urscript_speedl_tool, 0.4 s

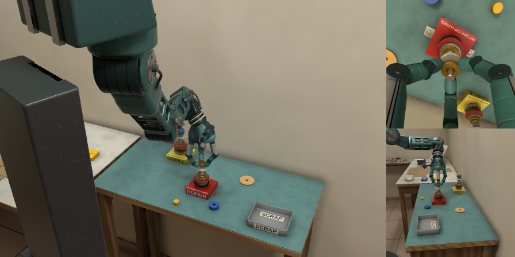R 16 823 1194, 0 100 0, -88 0 47, 23, tips 0 -21 152, 18 10 152, -16 9 152. Base. Camera 949, -1 50 87, 100 2 0

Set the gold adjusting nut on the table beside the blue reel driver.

speedl(in_tool([0.002, 0.001, -0.004, -0.02, 0.02, -2.15]), a=5)
rq_move(242)
set_thumb([0.000, 0.016, -0.009])
set_index([-0.017, -0.012, -0.016])
set_middle([0.017, -0.010, -0.013])
set_base([0.000, 0.000, 0.000])
